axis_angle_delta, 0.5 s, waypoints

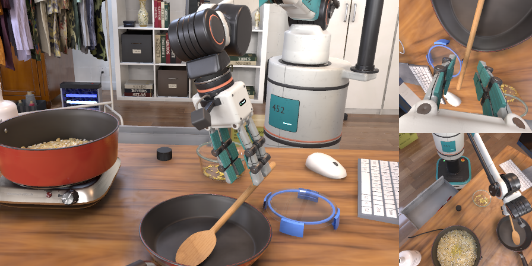R 786 382 188, -27 24 -93, 10 -96 -27, 47. Camera 1310 815 503, -64 -68 -35, -73 68 1

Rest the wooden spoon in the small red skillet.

position: -4.1 -2.0 7.3; rotation: -0.16 -0.95 -0.27 13.0; gripper: 8.4
